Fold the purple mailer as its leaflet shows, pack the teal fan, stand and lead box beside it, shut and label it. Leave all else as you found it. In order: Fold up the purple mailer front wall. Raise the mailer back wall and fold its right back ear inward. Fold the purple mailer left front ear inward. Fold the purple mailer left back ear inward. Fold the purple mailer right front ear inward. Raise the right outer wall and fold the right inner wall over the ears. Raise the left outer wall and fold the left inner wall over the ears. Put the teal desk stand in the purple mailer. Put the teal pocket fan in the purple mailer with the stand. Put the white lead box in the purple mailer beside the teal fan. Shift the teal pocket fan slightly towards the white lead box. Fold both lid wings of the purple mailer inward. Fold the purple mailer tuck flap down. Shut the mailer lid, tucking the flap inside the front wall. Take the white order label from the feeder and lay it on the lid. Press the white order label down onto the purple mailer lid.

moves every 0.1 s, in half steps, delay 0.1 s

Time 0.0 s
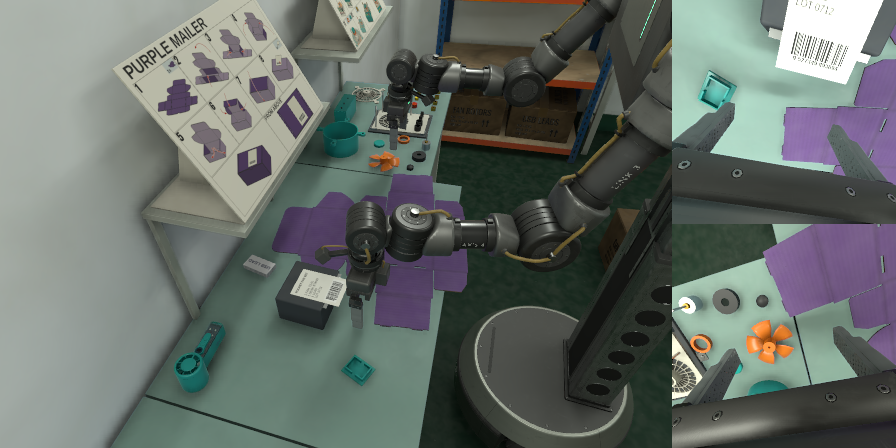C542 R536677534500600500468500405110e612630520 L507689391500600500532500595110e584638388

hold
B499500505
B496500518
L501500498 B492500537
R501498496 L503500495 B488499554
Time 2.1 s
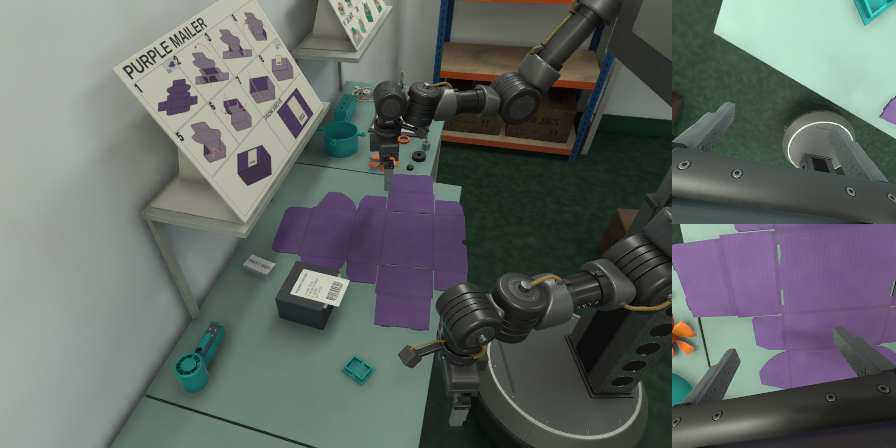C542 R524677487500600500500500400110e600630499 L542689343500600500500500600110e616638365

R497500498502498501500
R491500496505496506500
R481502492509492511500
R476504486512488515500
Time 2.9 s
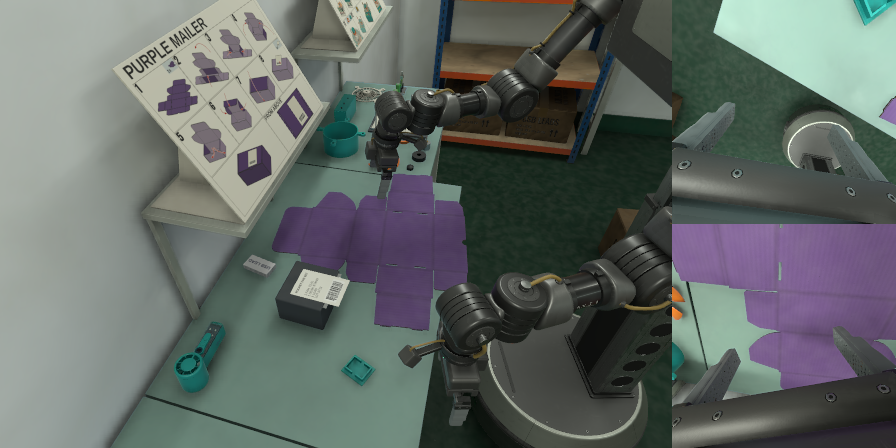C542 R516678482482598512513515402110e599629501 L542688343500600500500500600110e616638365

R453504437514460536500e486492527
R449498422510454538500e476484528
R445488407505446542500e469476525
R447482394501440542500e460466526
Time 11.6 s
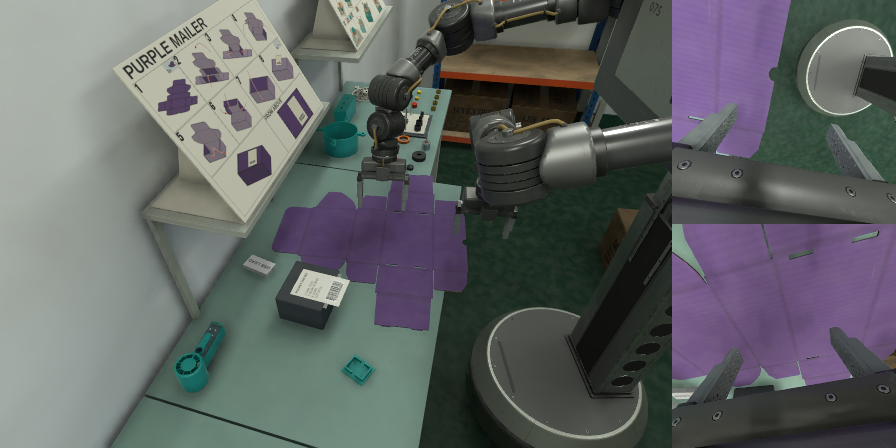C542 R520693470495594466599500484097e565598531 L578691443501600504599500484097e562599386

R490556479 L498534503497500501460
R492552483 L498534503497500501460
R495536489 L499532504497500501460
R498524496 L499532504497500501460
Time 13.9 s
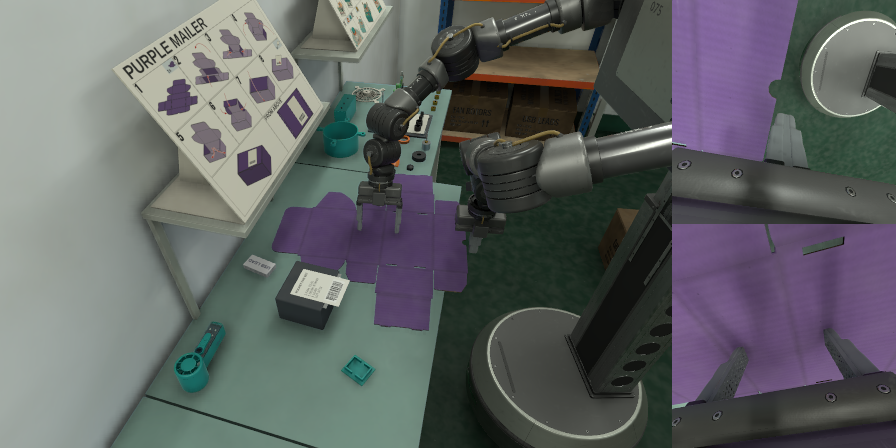C542 R518707466495594466599500484090e566609517 L576706445500600500599500484000e566608392

R498524499 L494514501
L492514502
L484512502
L482506502
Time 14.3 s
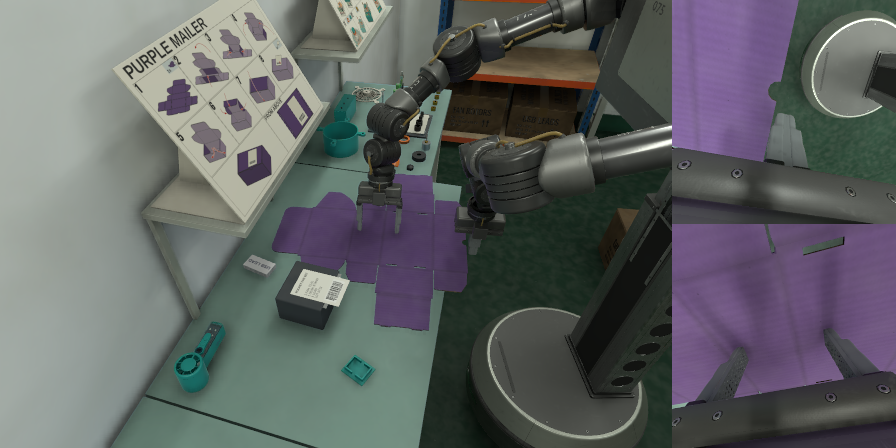C542 R518707466495594466599500484090e566609516 L576708445499600500599501484000e567610393

L484500502
L487496501
R501524498 L487488501
L486478503
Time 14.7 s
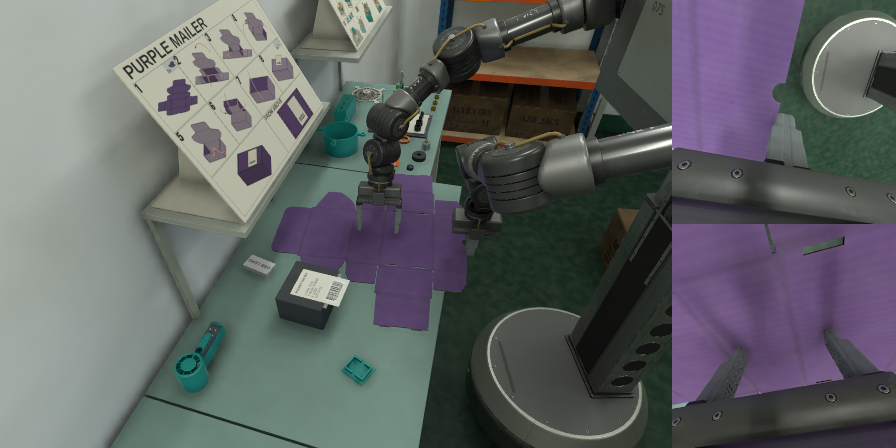C542 R517707466495594466599500484090e566609516 L575709445500600500599500484000e567610393

L483468503
L481462504
L475456505e486460500
L467450506
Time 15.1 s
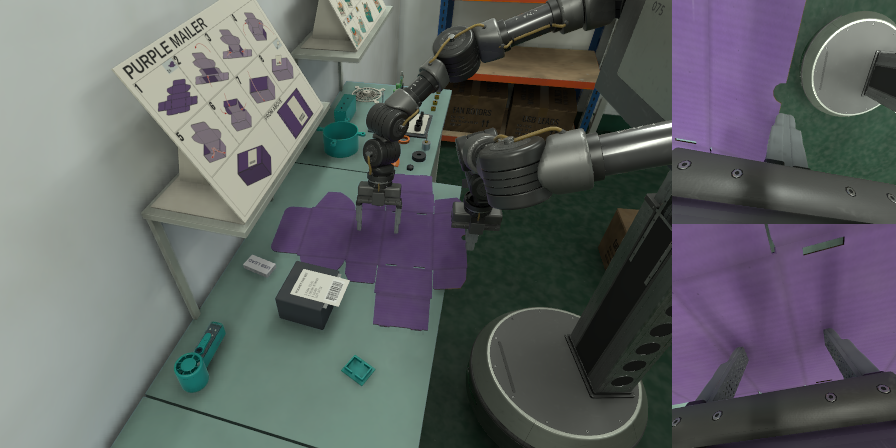C542 R517707466495594466599500484090e566609516 L574703445501600500599499484000e566606392

L457450507
L450454510
L444462511
L440470510
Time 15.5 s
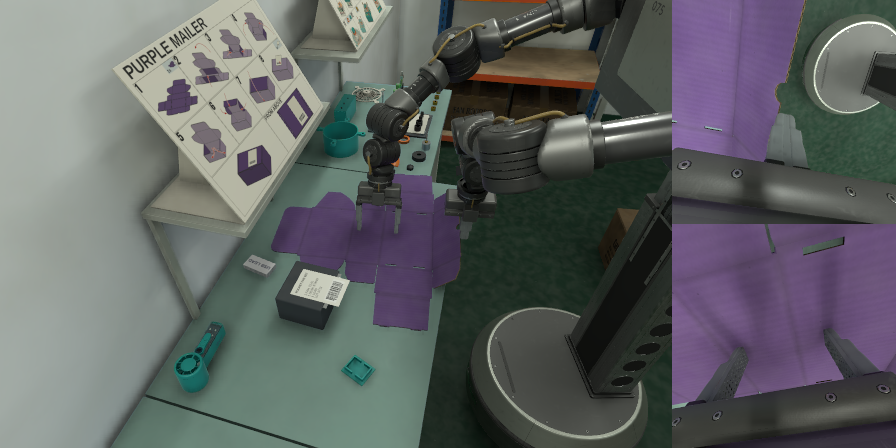C542 R517707466495594466599500484090e566609516 L568694446501600500599499484000e563598392

L434480511
L434488511
L433498510
L433506510
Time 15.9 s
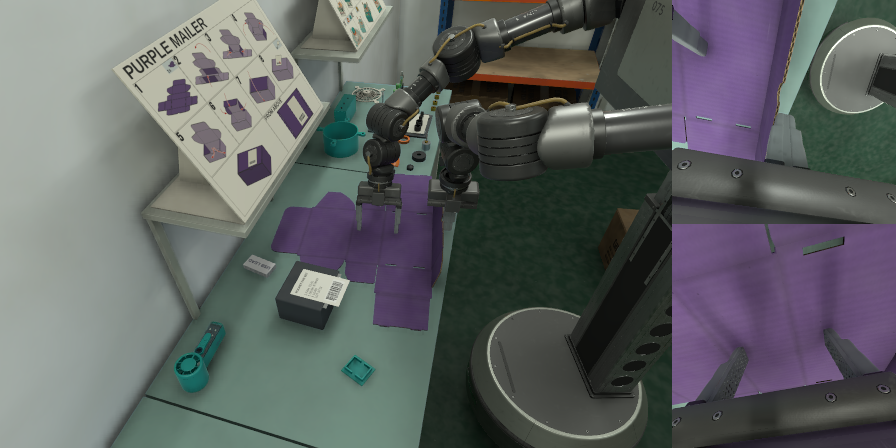C542 R517707466495594466599500484090e566609516 L559689448500600500599500484000e562593394

L436514509
L440522510
L444530508
L452532506
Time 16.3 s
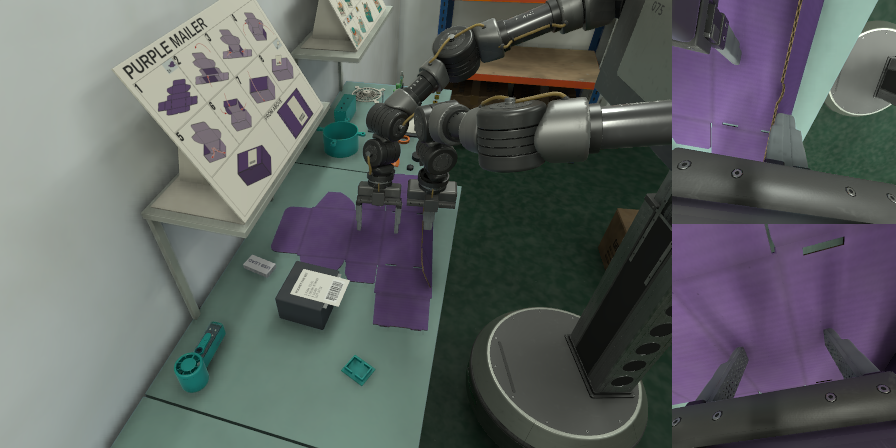C542 R517707466495594466599500484090e566609516 L547689450500600500599500484000e563594399

L469522503
L484510502
L493504500
L490504500
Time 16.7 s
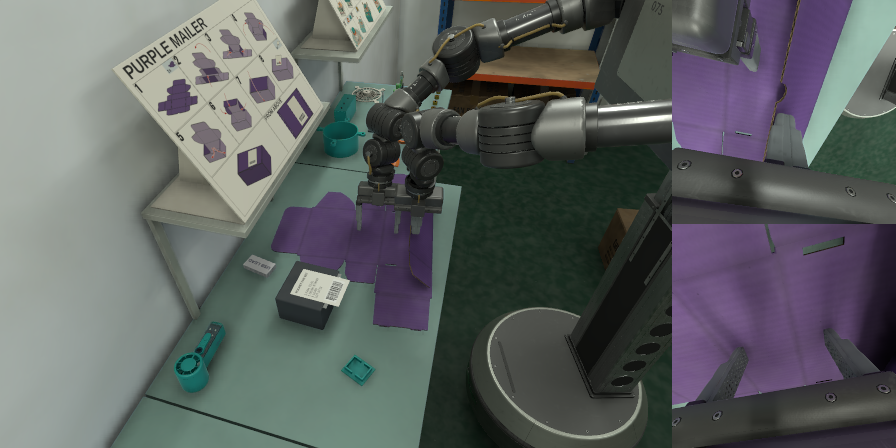C542 R517707466495594466599500484090e566609516 L540694451500600500599500484000e565596404

L473502504503500499500
L455500506508500498500
L443496505518498498500
L450494500523498499500
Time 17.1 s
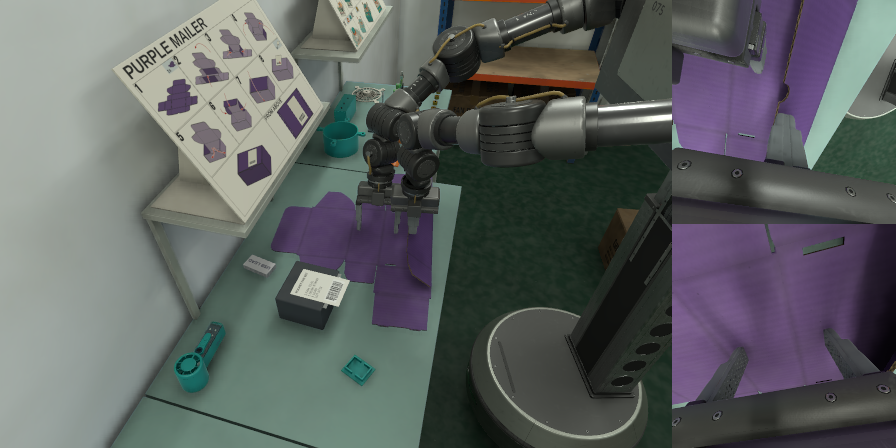C542 R517707466494594466599500484090e566609516 L537694451501600502599499484000e566596405

L467496495518500498500
L485498497
hold
hold
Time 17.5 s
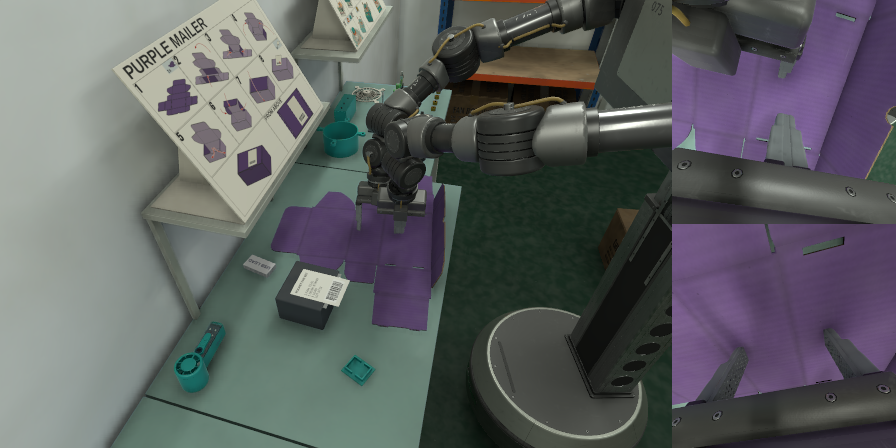C542 R517707466494594466599500484090e566609517 L530693451502599514599500484000e564596400

hold
hold
hold
L496506499
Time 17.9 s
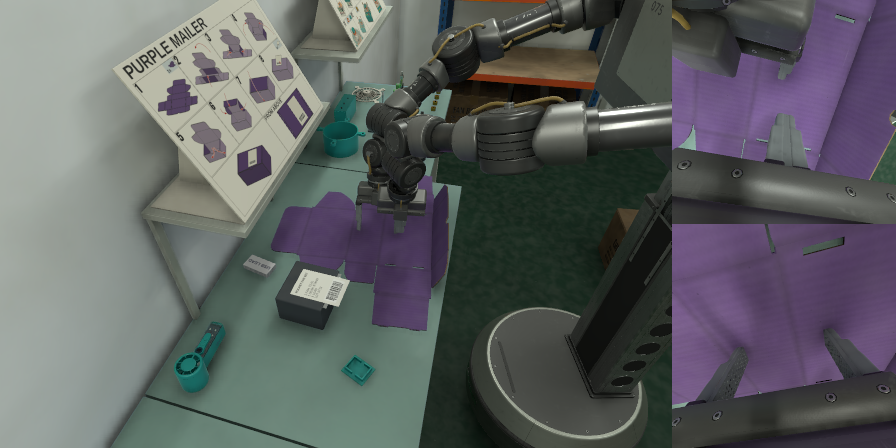C542 R517707466494594466599500484090e566609516 L530693451502599514599500484000e564596400

hold
hold
hold
R504498505500502500500 L497512501503500499500
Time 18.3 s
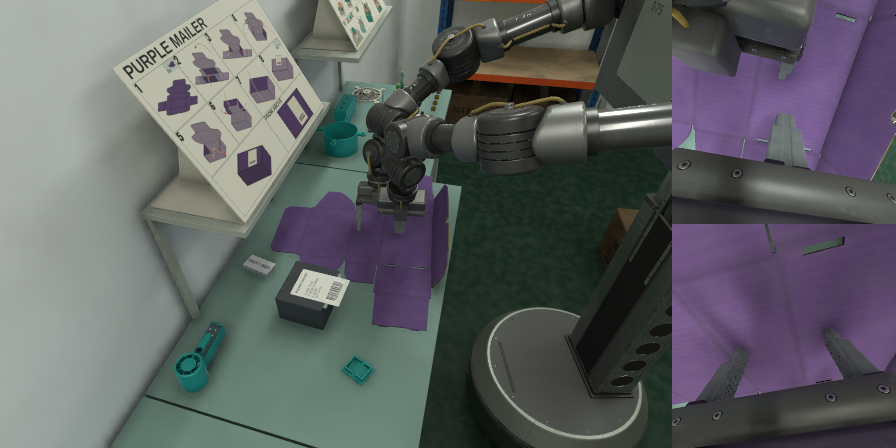C542 R517707466494594466599500484090e566609516 L530693451502599514599500484000e564597400

R505476513501506498497 L499520502506500499500
R502468526503526495500 L502524501508500498500
R500474536505548489497 L506520502508500498512
R503490546507564486500 L512522503507500500500
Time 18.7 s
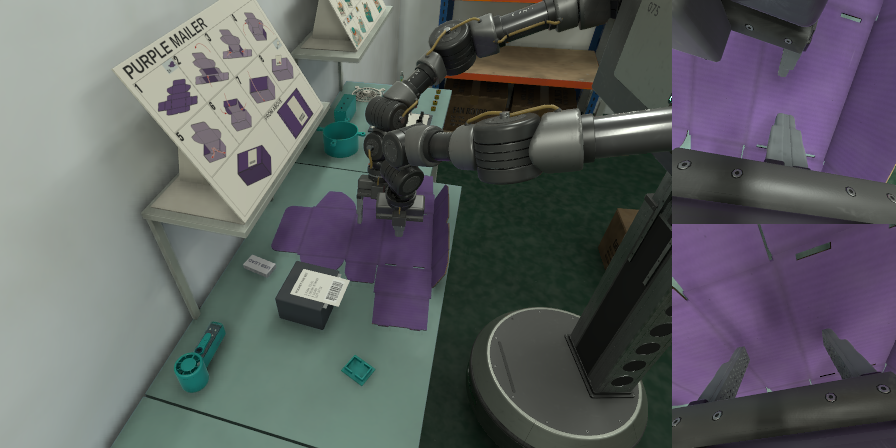C542 R517704469494594467597499477087e566607522 L530696451503599517599500484000e565599399

R502496547508570484497e505500525 L515524510504500501535
R501500549508572484500 L522526515
R500502550508572484496 L524526519500500500538
R502502550508572484500 L525526520
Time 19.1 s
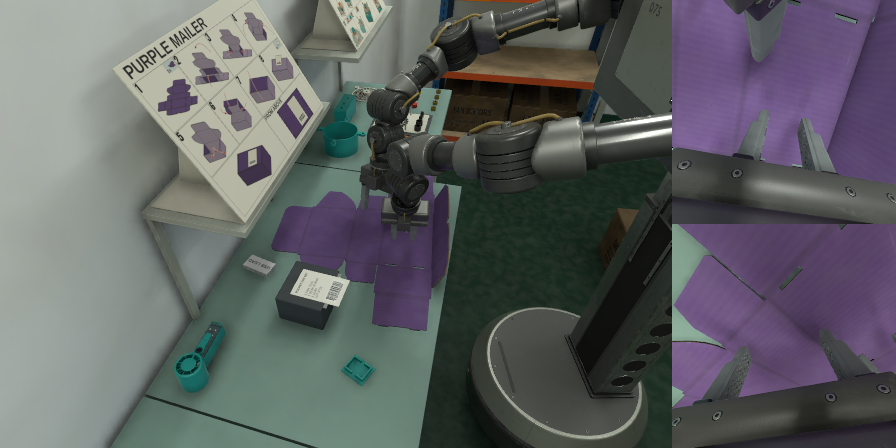C542 R518703480490597478571491430077e567607528 L533701453503598520599500484042e566603398

R503500548508570484497 L525528520500500500514
R503498548508570484500 L518524512
R503500548508572484497 L510520507
R503502548510572482500 L503518502
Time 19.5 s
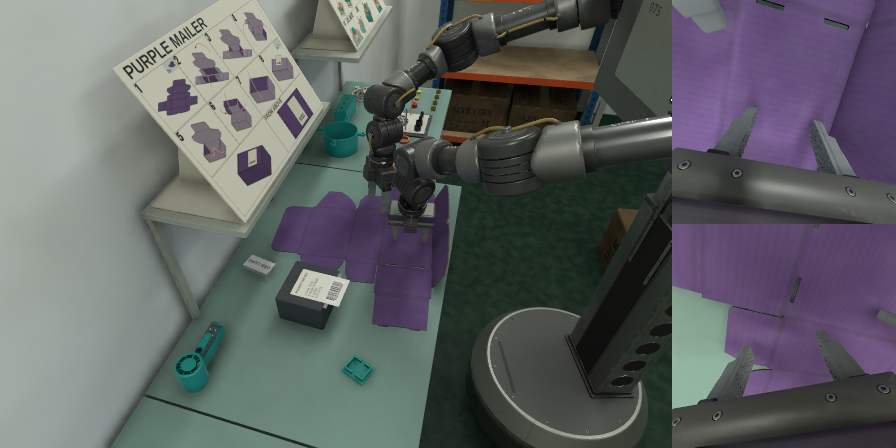C542 R518702488492599487534490407074e568609530 L537706457503598520599500484063e568607400

R504504544508568484500 L502516501
R504518529505548489500 L500516500
R502534516503528492500 L500522500
R498530506502512497500
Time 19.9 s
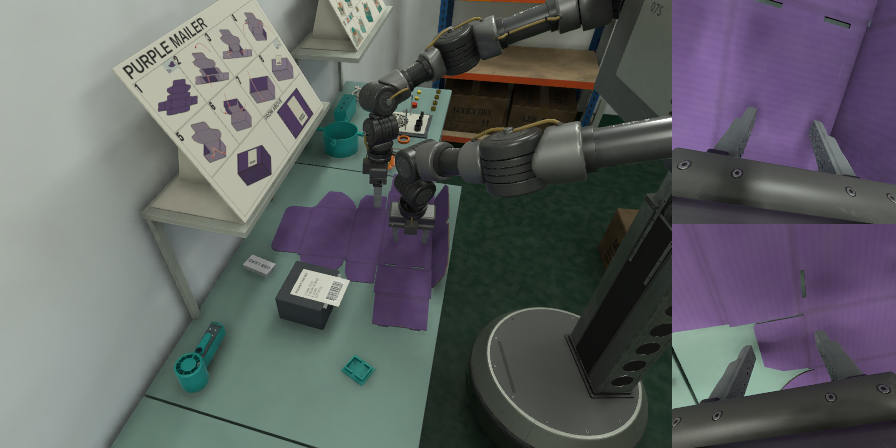C542 R519703497498600494489494401071e569610528 L538708457503598520599500484063e569608402

hold
hold
hold
hold
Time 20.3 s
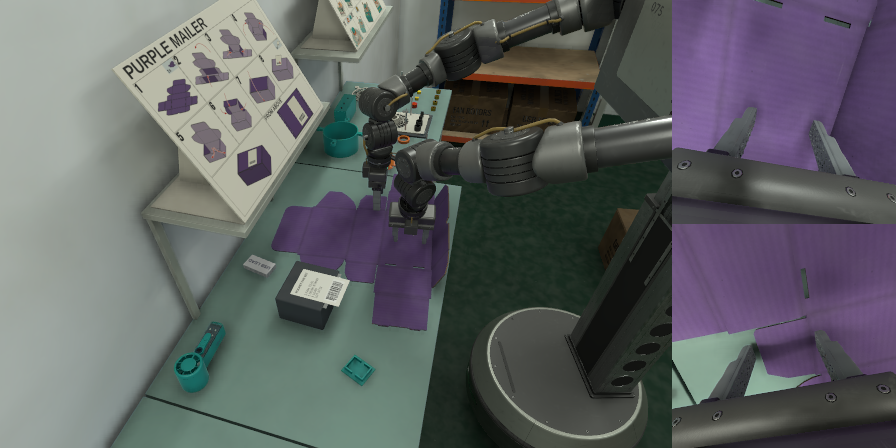C542 R519707497499600495484495401071e569612525 L538708457503598520599500484063e569608402

L500522500
R494504501
R493506503
hold
R494504501
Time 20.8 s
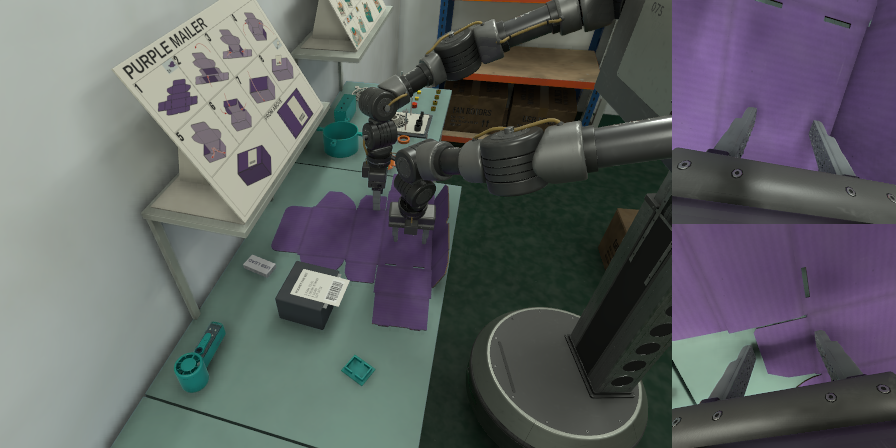C542 R519707497499600495484495401071e569612524 L538708457503598520599500484063e569608402

hold
hold
R497508498
R496514495500502500500
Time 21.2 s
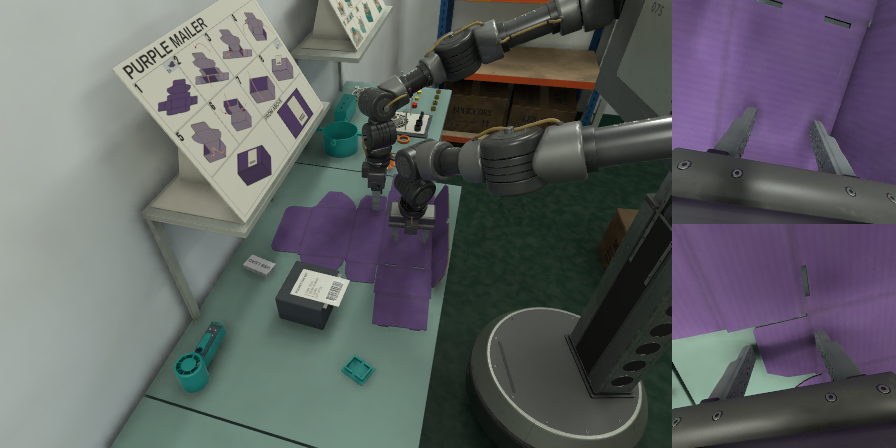C542 R519707497499600495484495401071e568612524 L538708457503598520599500484063e569608402

R495512489
R495506487
R495504487498500499500
R496500492
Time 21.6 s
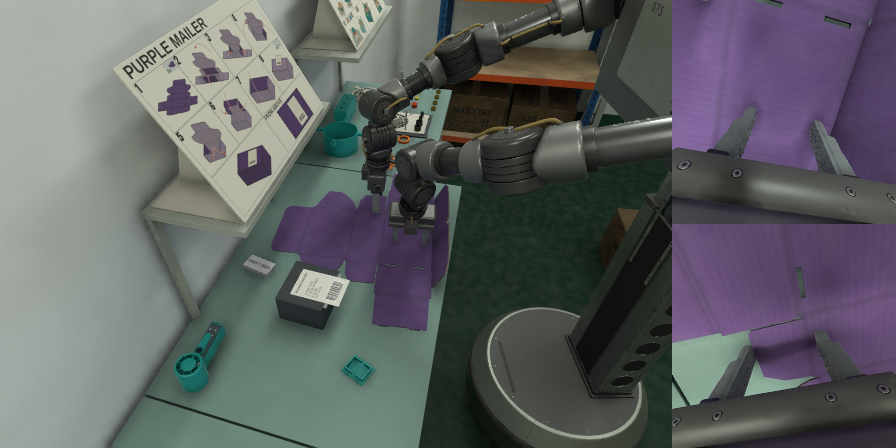C542 R519708496499600496483495402071e568613521 L538708457503598520599500484063e569608402

R496494492
R496486492
R495480489
R496476488
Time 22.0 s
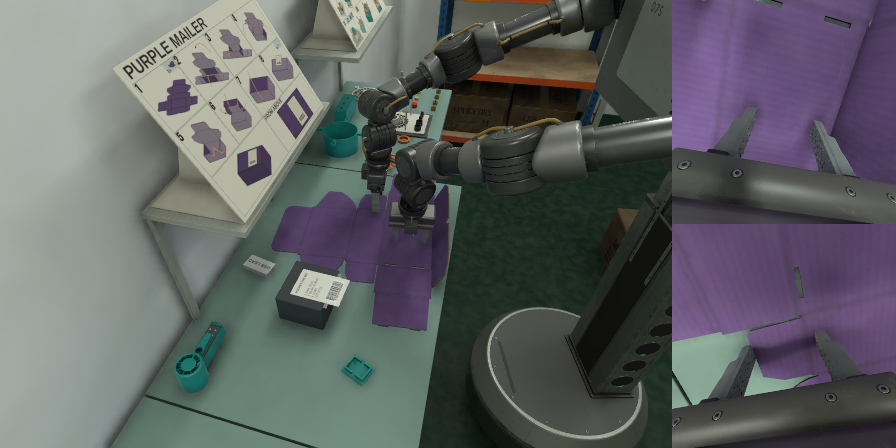C542 R519707496499600496483496402072e568612522 L538708457503598519599500484063e569608402

R494474484e493480507
R493470478
R492468473
R494472474
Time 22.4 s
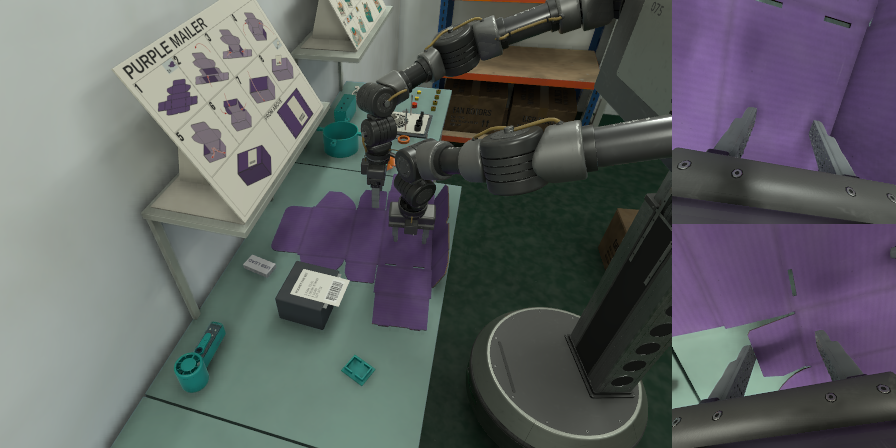C542 R518701494499600496483496402072e567609523 L538708457503598519599500484063e569608402

R497490498
R501510527
R503536538
R499552526
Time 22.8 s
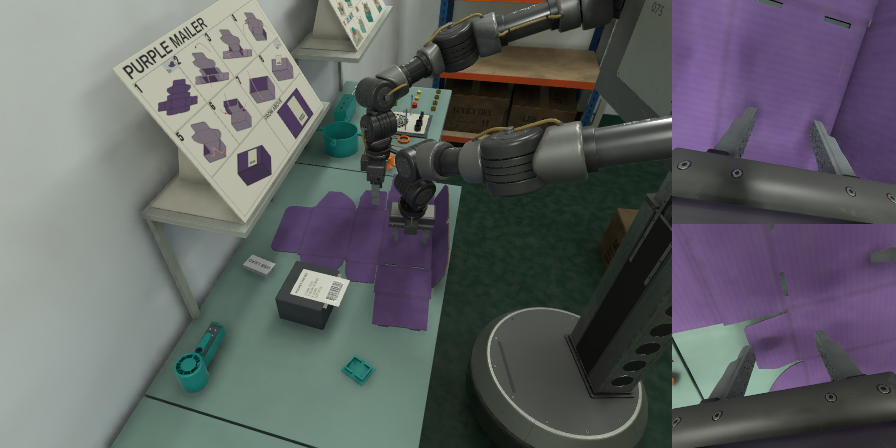C542 R518698494499600495483495402071e567607525 L538708457503598520599500484063e569608402

R499554509
R496542495
R493516488
R493494486
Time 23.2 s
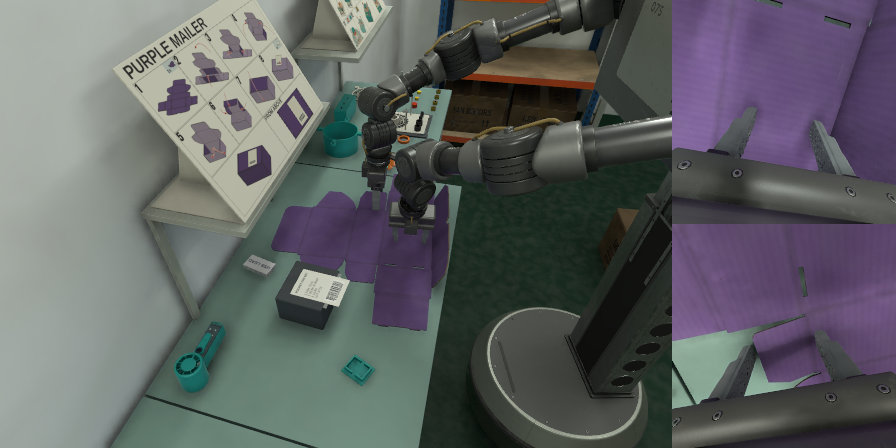C542 R519707497499600495483495402071e568612523 L538708457503598520599500484063e569608402

R492474480
R492466476500500500492
R489464471501500503500
R484470470501500506468
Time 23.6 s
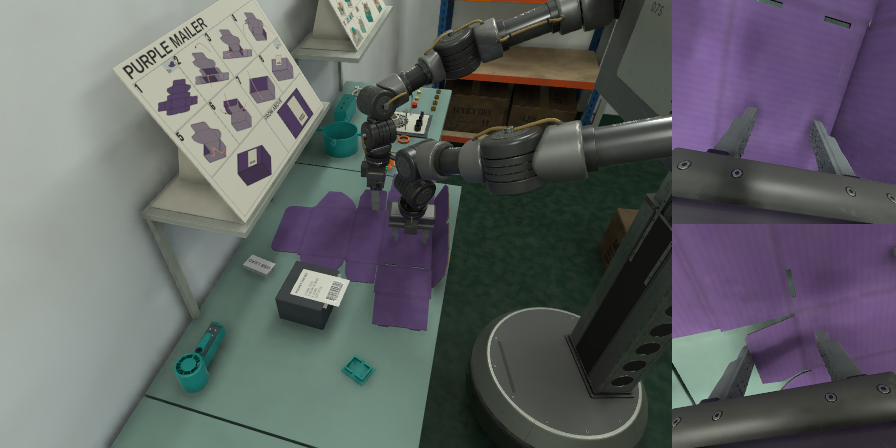C542 R518703494499600495483495402071e567610522 L538708457503598519599500484063e569608402

R476482474499500512500
R470496480500500514467
R471504497507500514500
R475504505511500512500
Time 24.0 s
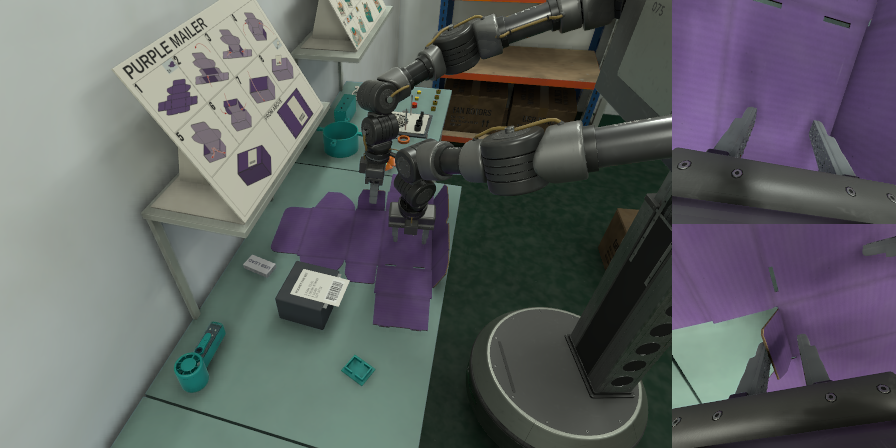C542 R515698490492600497483495402025e567608523 L538708457503598520599500485063e569608402

R484504506509500508500
hold
hold
R494504501500500500484
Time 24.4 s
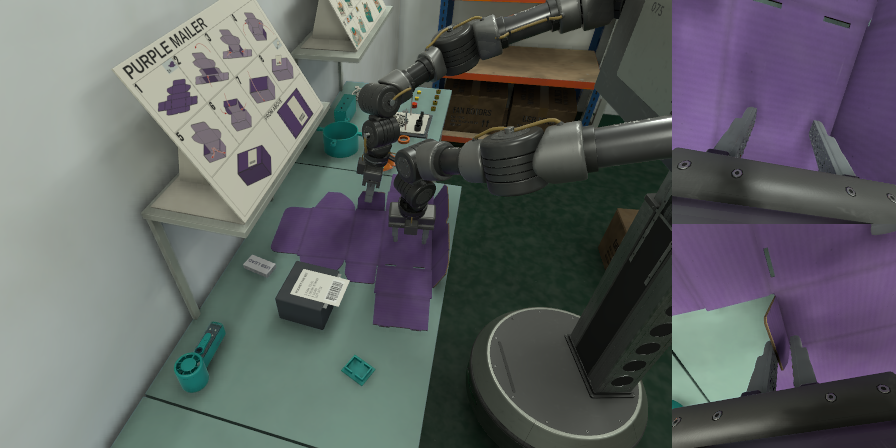C542 R512698490486599502483500401017e566608522 L538708457503598520599500485063e569608402

hold
R497502501
hold
hold
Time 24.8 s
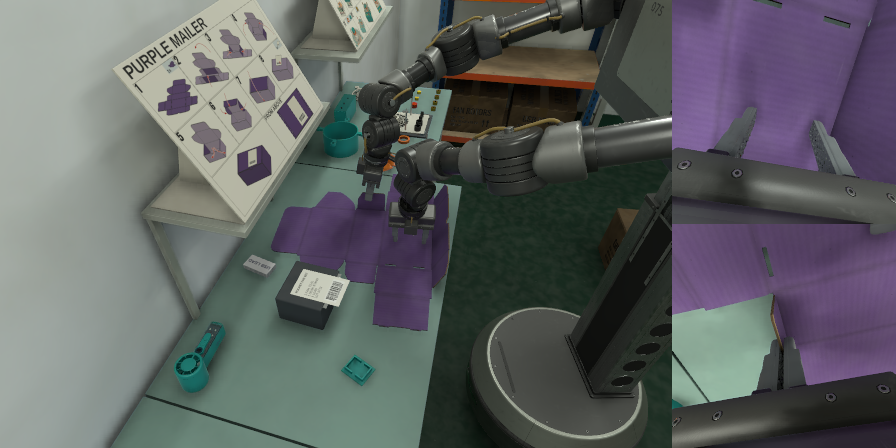C542 R512698490486599502483500401002e566608522 L538708457503598520599500484063e569608402

hold
hold
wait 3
R512494501501502498507
R528484497
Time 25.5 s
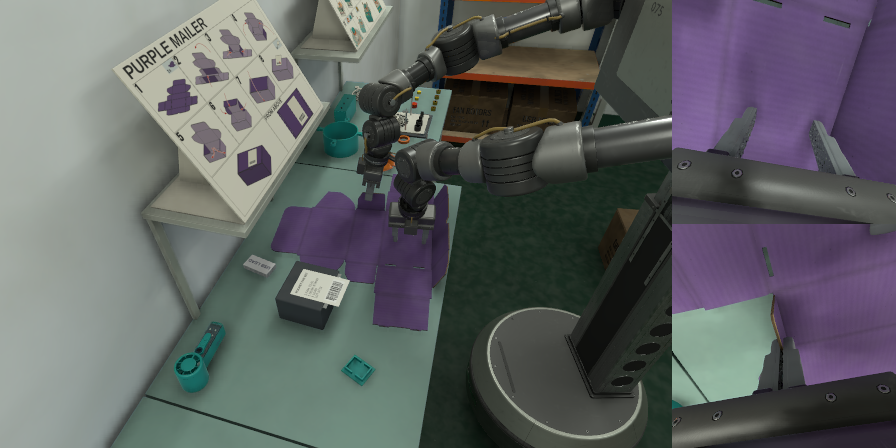C542 R512698490486599502484499401002e567608523 L538708457503598520599500484063e569608402

R542478492e505490535
R549478488497498493507
R554482484
R556492482
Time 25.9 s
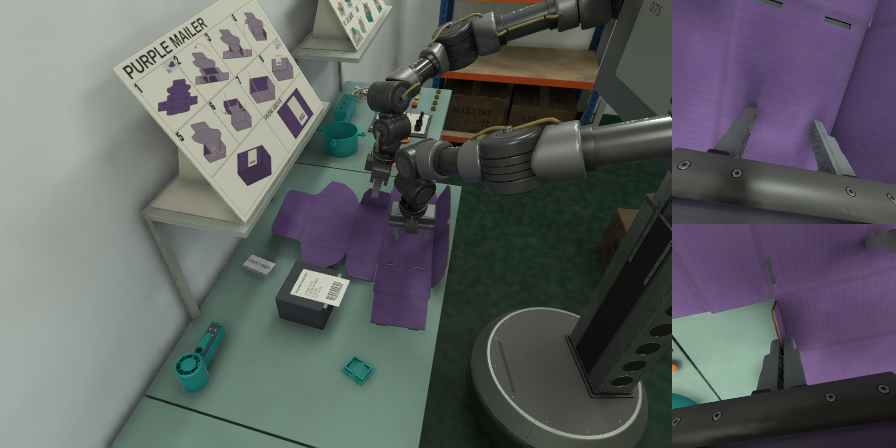C542 R518695490482598504481500402003e568608530 L539708457504598519598500482063e569608402

R556502482498496489507
R558512482
R557522483
R557532483
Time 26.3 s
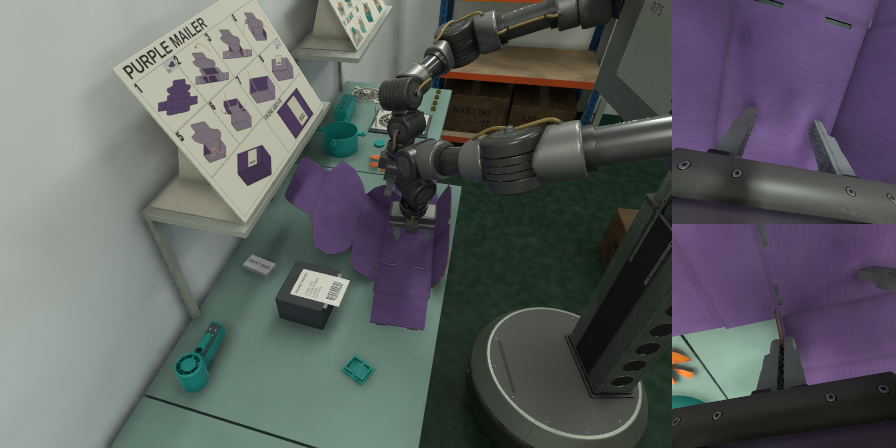C542 R526693489482598504481501402003e570609534 L539708457504598520598500482063e569608402

R552542484
R545548487
R531554490496496488500
R520558492496496485500
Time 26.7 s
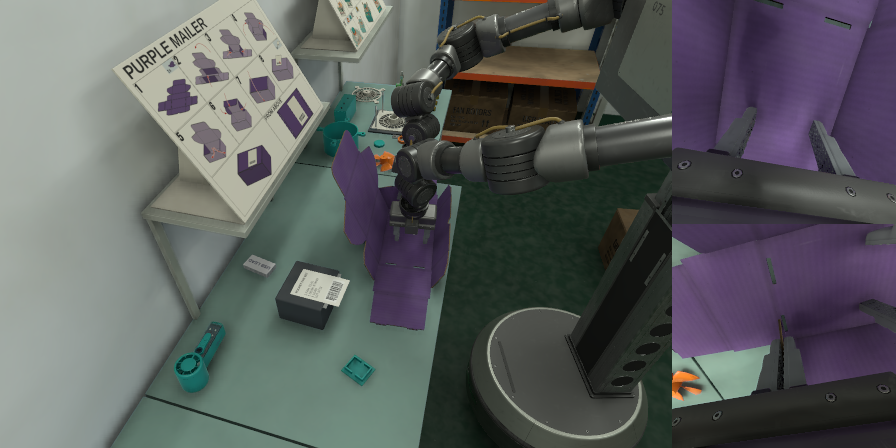C542 R535697487483598504481500402003e572613536 L539708457504598520598500482063e569608403

R506560495495496482500
R496560495496496481500
R489556498497498483500
R488550499
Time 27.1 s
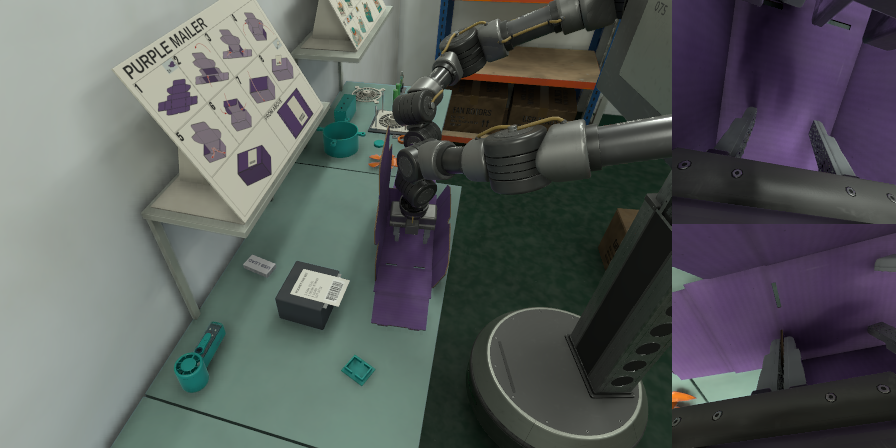C542 R539703486489599502483500402003e573616534 L539708457503598520599500483063e569608403

R490550500498500489500
R493548503498500489500
hold
hold
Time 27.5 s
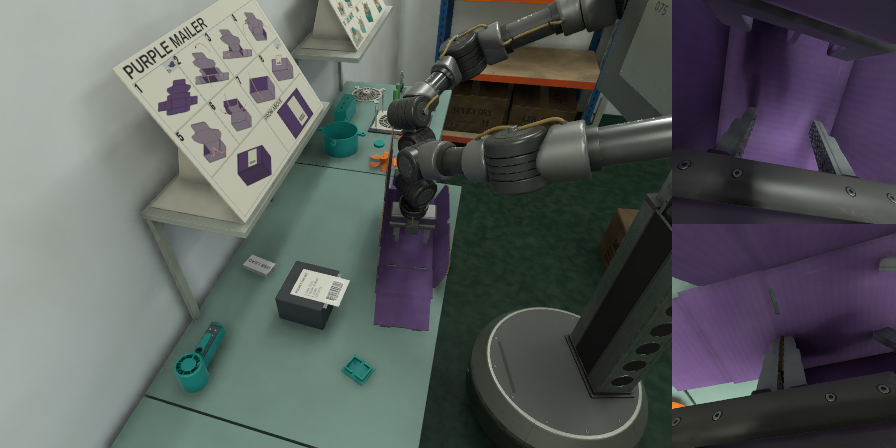C542 R538705485493600501482500402003e573617532 L538708457503598520599500484063e569608403

hold
R492534502499498494504 L495498489e488488475
R489532502 L492478476503500499500e474472442
R492532502499498494500 L482474437508500498500
